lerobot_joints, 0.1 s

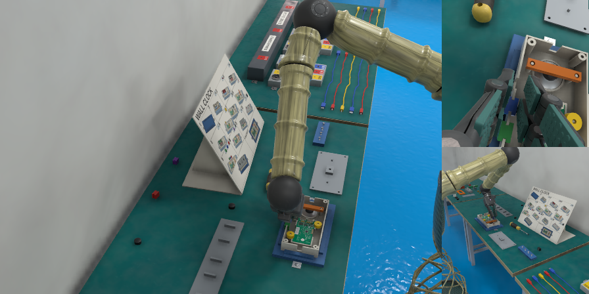R joints 111 7 53 112 -75 -90 7, 561 -20 61, -4 -62 -78, -100 8 -1, 16. Torso joints 617. Base. Camera 496 1149 1105, 18 -79 -58, -97 -22 0
{"j1.pos": 111.5, "j2.pos": 7.4, "j3.pos": 53.2, "j4.pos": 112.1, "j5.pos": -74.8, "j6.pos": -89.8, "j7.pos": 7.1, "grip.pos": 14, "t1.pos": 616.8, "forward.pos": 0.0, "left.pos": 0.0, "turn_left.pos": 0.0}

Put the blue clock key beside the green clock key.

{"j1.pos": 111.5, "j2.pos": 7.4, "j3.pos": 53.1, "j4.pos": 112.2, "j5.pos": -74.8, "j6.pos": -89.8, "j7.pos": 7.2, "grip.pos": 25, "t1.pos": 616.9, "forward.pos": 0.0, "left.pos": 0.0, "turn_left.pos": 0.0}
